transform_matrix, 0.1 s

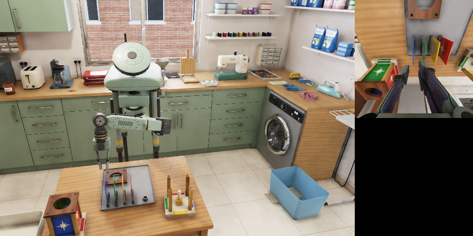R 696 -140 990, 24 3 -97, -10 100 0, 22. Base. Camera 1821 122 1803, -90 10 -43, 10 99 2
matrix: -0.965 -0.098 0.245 0.696 -0.094 0.995 0.026 -0.140 -0.246 0.002 -0.969 0.990; gripper: 0.022
base: 0.000 0.000 0.000

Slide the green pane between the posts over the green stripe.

matrix: -0.965 -0.098 0.245 0.695 -0.094 0.995 0.026 -0.133 -0.246 0.002 -0.969 0.981
